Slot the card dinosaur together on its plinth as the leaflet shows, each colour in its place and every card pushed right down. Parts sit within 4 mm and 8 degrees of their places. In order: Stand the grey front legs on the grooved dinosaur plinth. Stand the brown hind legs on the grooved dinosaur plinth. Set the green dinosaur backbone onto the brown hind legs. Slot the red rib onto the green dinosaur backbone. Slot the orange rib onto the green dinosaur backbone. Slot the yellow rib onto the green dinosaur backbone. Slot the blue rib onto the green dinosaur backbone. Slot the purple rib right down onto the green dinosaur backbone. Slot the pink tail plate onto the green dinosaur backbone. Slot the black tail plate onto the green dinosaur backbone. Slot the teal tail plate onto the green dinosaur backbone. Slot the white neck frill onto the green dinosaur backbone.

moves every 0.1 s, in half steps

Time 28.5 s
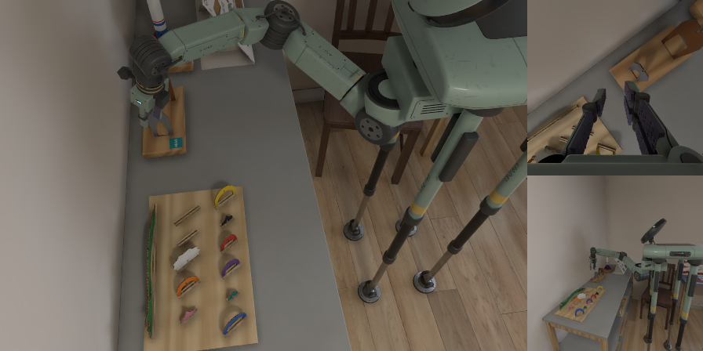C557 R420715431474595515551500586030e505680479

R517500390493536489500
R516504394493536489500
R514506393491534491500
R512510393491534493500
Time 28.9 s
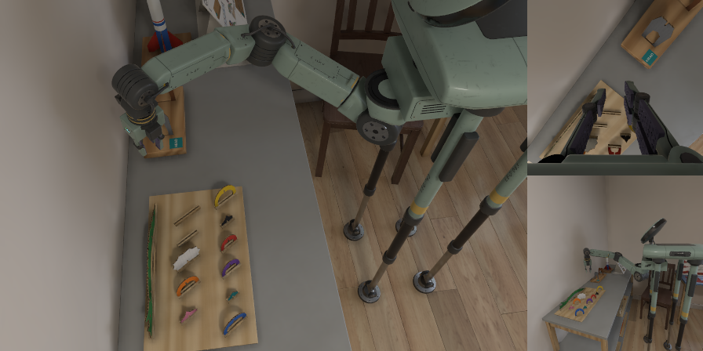C557 R423716408485598515572500570030e496678462

R512514393491534493500
R510518393489534493500
R508522395489534493500
R504526393489534493500
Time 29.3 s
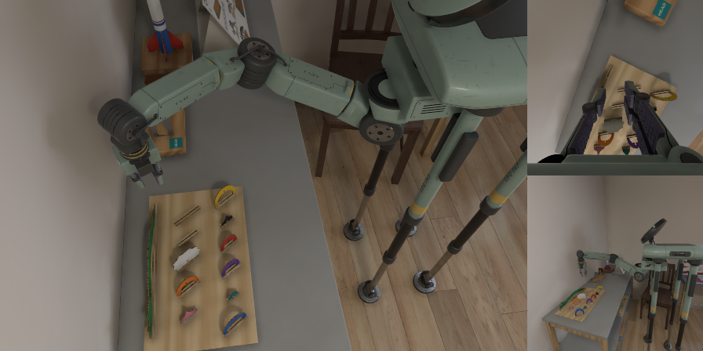C557 R425720385495599511587500549030e490681444

R502530396490534495500
R500536398488532497500
R496542400488532497500
R492546402490530499500
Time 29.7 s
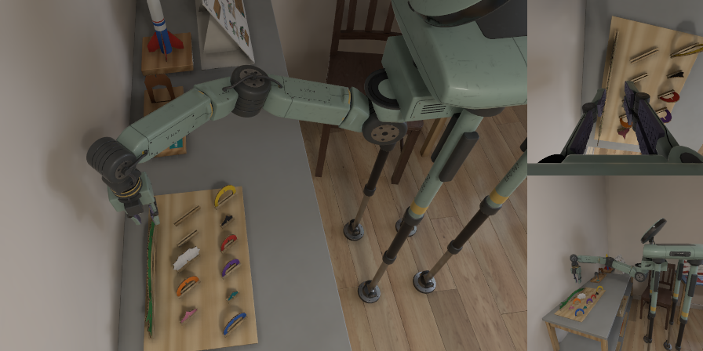C557 R424728363500600503597499526030e486686427

R491552410490528499500
R490550431492522501500
R492544452494516500500
R494532476496508500500
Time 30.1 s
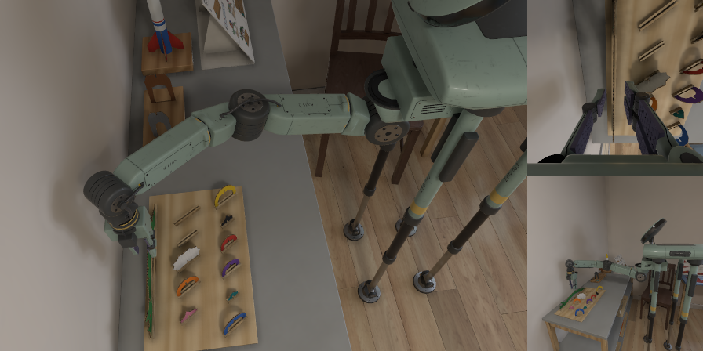C557 R423738350501600499599499512030e486692414

R498524494
R498514500
R500510502
hold
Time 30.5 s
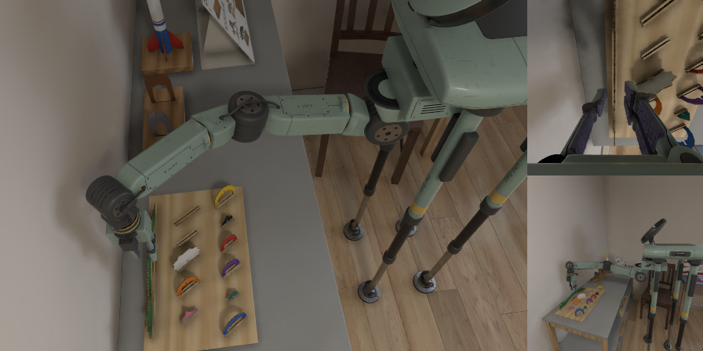C557 R423741350501600498599500511030e486694414

hold
hold
R498510500
R500524500
R500538500
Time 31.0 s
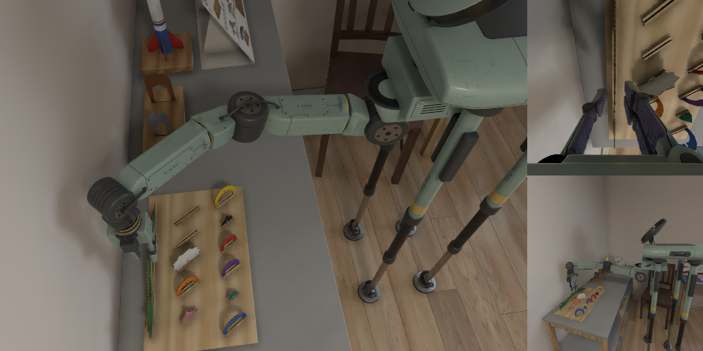C557 R423743350501600498599500511030e485695415

R500542502
R500534500
R500522500
R500510500
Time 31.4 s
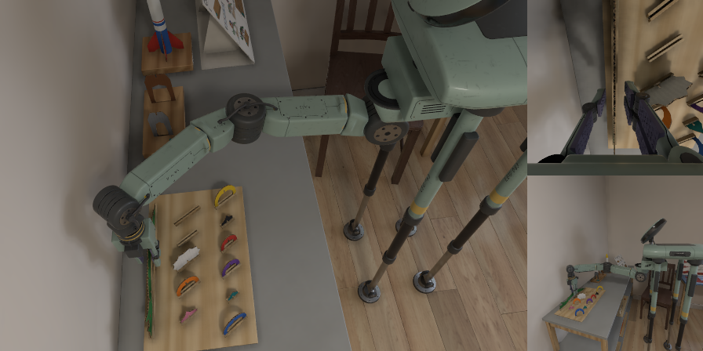C557 R423750350501600498599500511030e484698416

hold
hold
R500500500500500502470
hold
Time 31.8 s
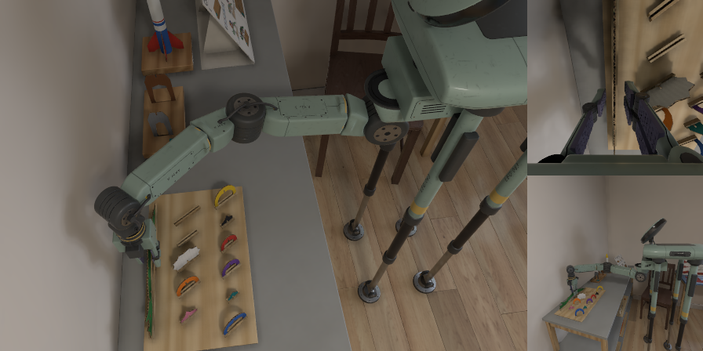C557 R423751350500600498599500511028e484699417

R500500500500500500500
hold
hold
hold
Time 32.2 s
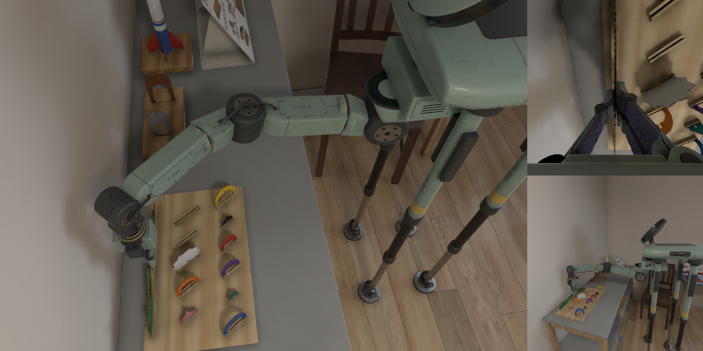C557 R422751350500600498599500511003e484699417

hold
hold
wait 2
R500488500
R500472500
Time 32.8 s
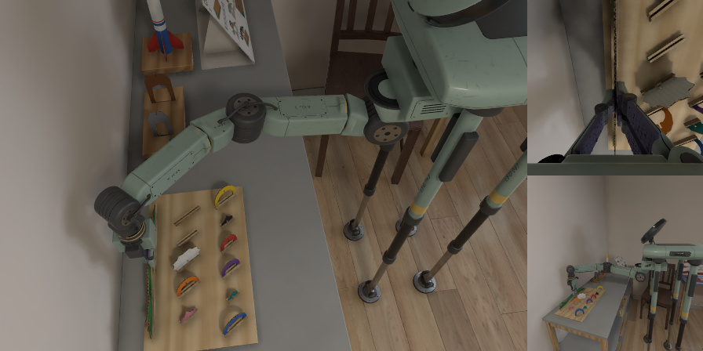C557 R422750350500600498599500511003e484698417

R500452500
R500436502
R503424512
R504414528
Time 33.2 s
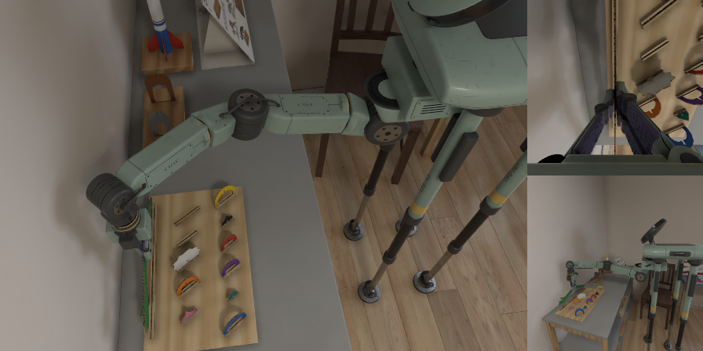C557 R423737351500600498599500511003e486692415

R502412548
R501418562
R498428574e504474546
R495440583e504478548
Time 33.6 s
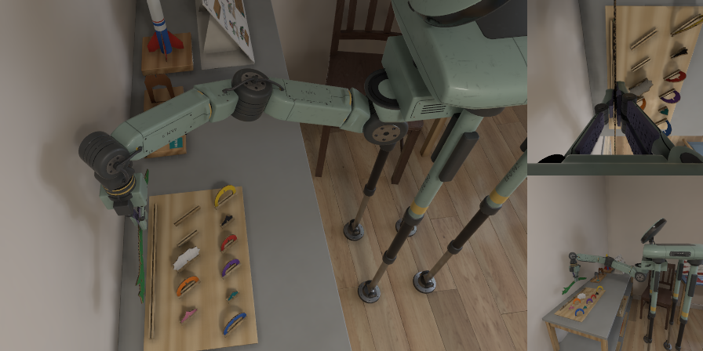C557 R423719363500600498599501511003e487684423

R489452591
R488462597502498500500
R488474601
R488482603
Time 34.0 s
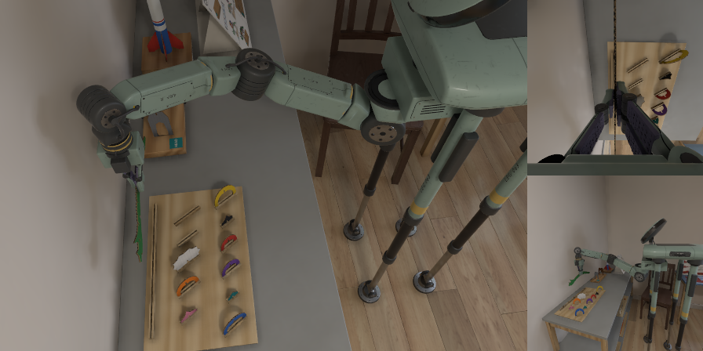C557 R421711384499600498599501512003e489680436

R488488603
R490492603
R490496607
R490500605
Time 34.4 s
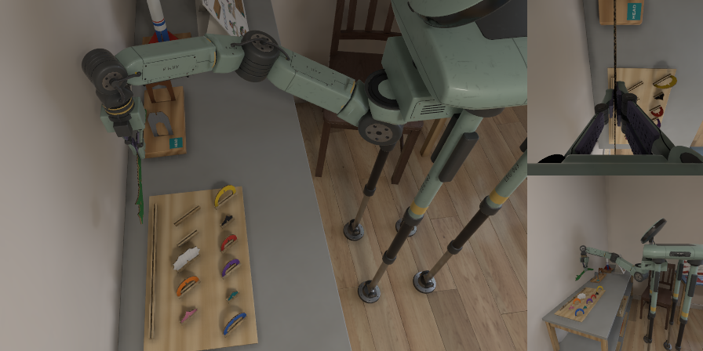C557 R419709406500600498599501512003e492679451

R490502607502500500500
R490504605
R490506603
R492508605
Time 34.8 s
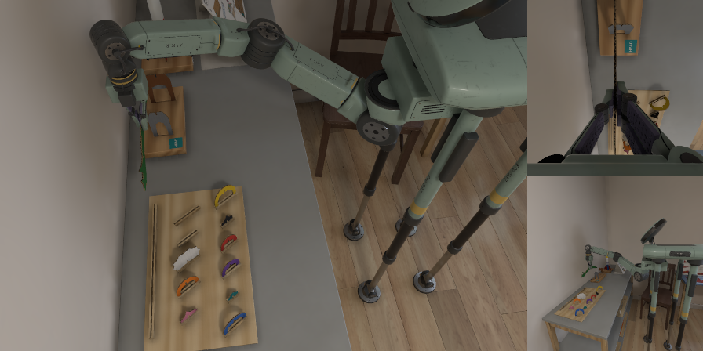C557 R417710429500600499599500513003e496680462

R492510605
R492512605
R492512603
R492514605502500500500
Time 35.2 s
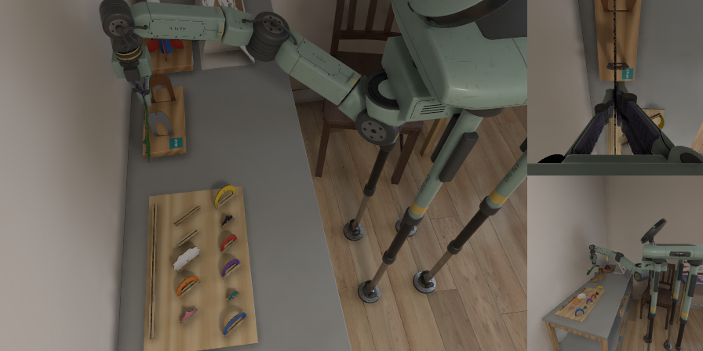C557 R415712452500600499599500512003e499681470

R494518603
R494520597
R496520573502500502500
R498518548
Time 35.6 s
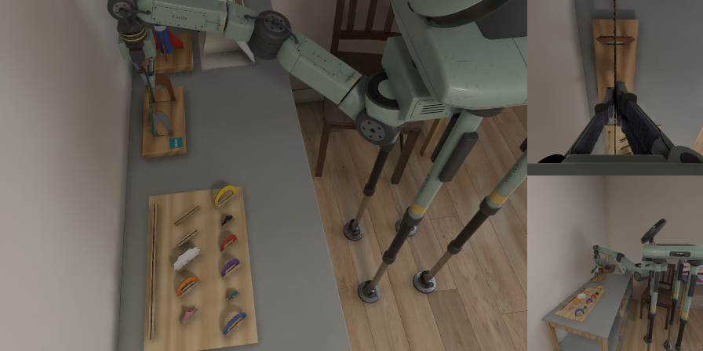C557 R414716471500600499599500513003e500683474

R500518524
R499518508
R500516498
R500510498
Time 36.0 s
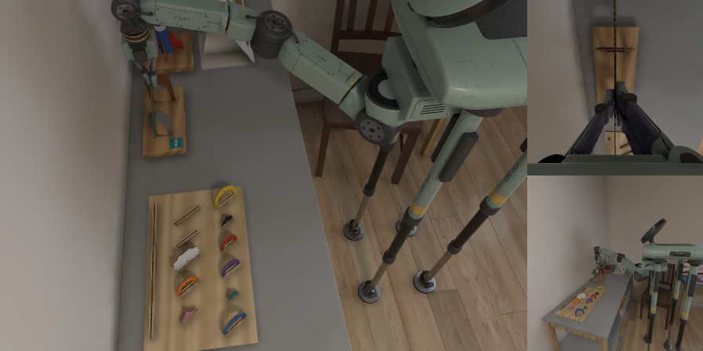C557 R414720474499600500599501513003e501685476

hold
hold
hold
R500510500
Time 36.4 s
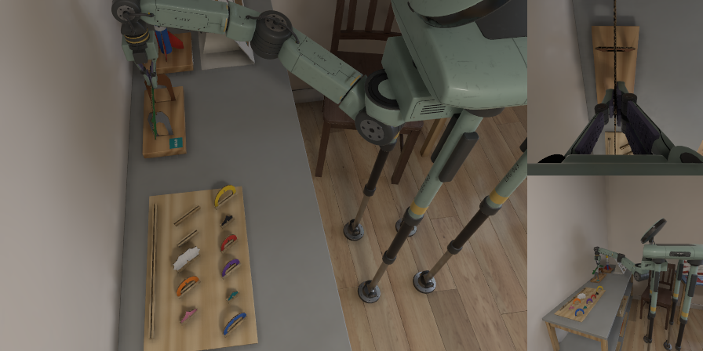C557 R414720474499600500599501513003e501685476

R500520502
R498522502
R498518500
R500514500
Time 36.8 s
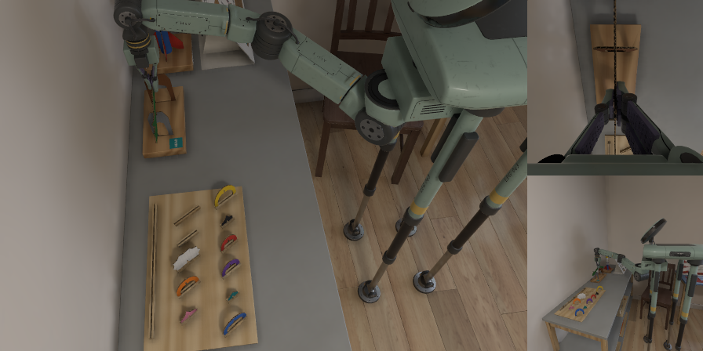C557 R414725475499600500599501513003e501687478

R500512500
R500510500
R500510500
R500510500
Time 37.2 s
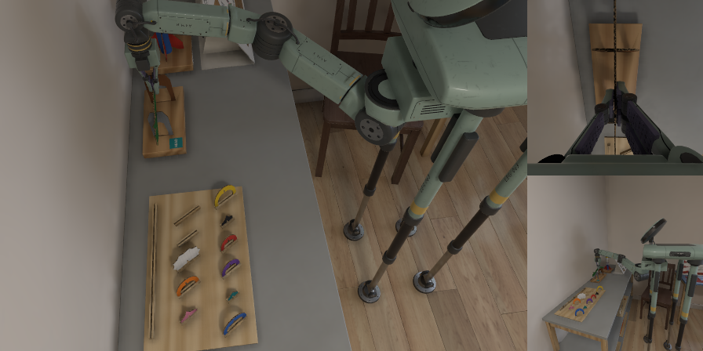C557 R414727475499600500599501513003e502688479

R500510500
R500510500
R500508500
R500504500
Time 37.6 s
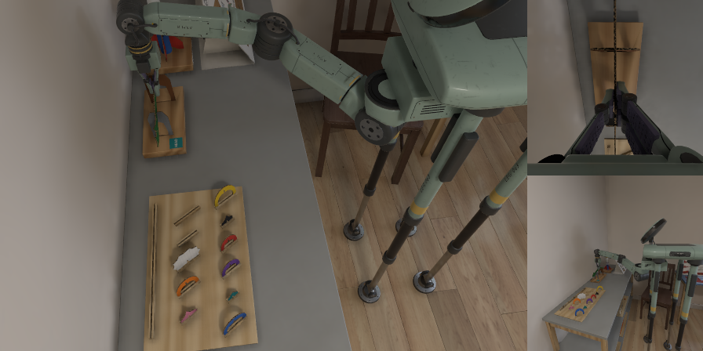C557 R414729475499600500599501513003e502689480

R500502500
hold
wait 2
R500504500
R500508500
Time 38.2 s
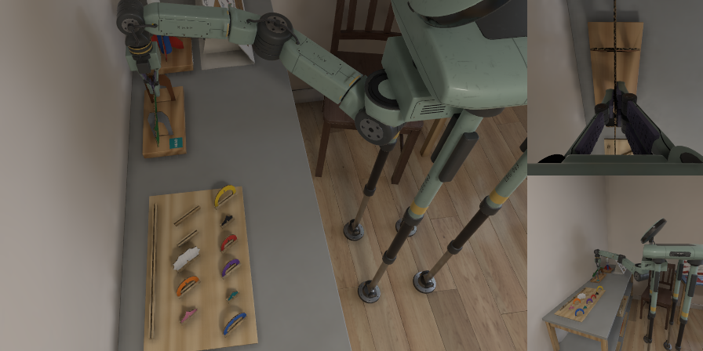C557 R414729475499600500599501513003e502690480

R500512500
R500510500
R500506500
hold
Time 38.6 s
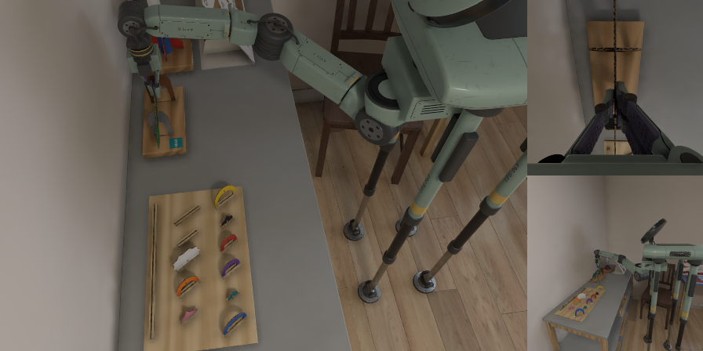C557 R414731475499600500599501513003e502690481

hold
R500504500500500500516
hold
hold
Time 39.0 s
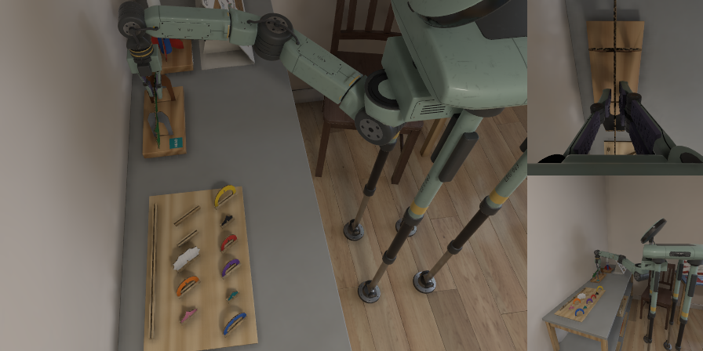C557 R414732475499600500599501512017e502691481

hold
hold
hold
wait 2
R500486500
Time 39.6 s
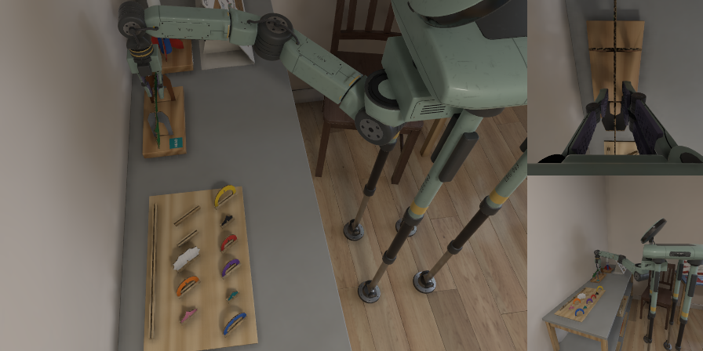C557 R414731475499600500599501513022e502691481

R500470500
R500448498
R502434498500498500503
R509448485502494500500
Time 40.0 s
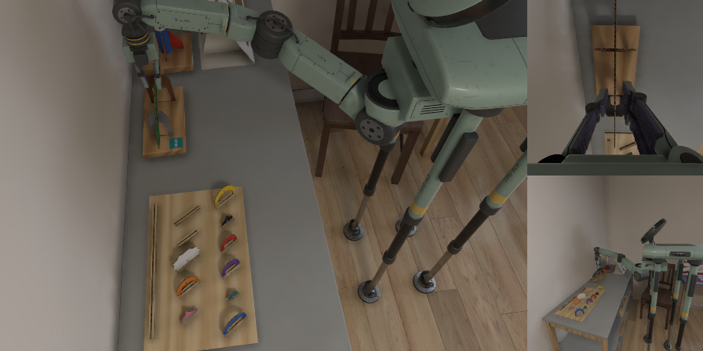C557 R414720474499600500599501514025e501686477

R520472468504488500500
R534482445508478501500
R544478426512470503500e528486530
R551476416512466503500
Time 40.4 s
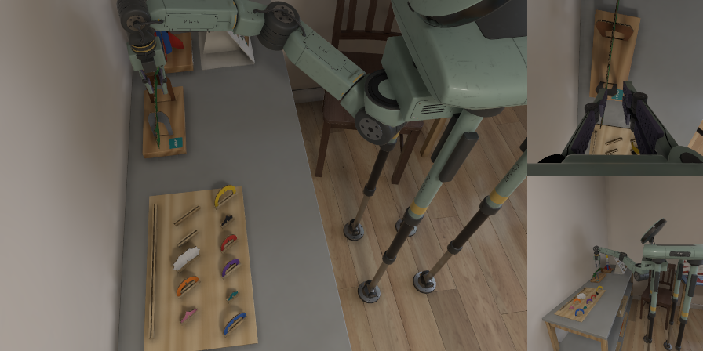C557 R422715461497600507595501531025e506682481

R553478412512466503500
R553480412510466505500
R553476410510464505500
R553476410510464505500
